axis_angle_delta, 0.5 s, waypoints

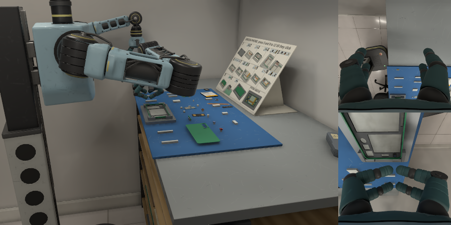R 353 92 57, 8 41 -91, -98 19 0, 4, tips 19 -10 109, 19 10 109, -19 9 109, -19 -10 109. L 419 455 137, 0 -1 -100, 98 -19 0, 112, tips 19 65 131, 19 -64 131, -19 -64 132, -19 64 132. Base. Camera 2 -1026 401, 35 88 -33, 93 -37 -1

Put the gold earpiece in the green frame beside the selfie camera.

right position: 0.7 -3.9 0.8; rotation: -0.99 0.10 0.02 0.8; gripper: 0.4; thumb: 0.0 0.0 0.0; index: 0.0 0.1 0.0; middle: 0.0 0.0 0.0; ring: 0.0 0.0 0.0
left position: -0.3 -3.2 -1.8; rotation: -0.90 0.23 -0.37 4.2; gripper: 9.0; thumb: 0.0 -1.1 0.0; index: 0.0 1.2 0.0; middle: 0.0 1.0 0.0; ring: 0.0 -1.0 0.0
base: 0.0 0.0 0.0
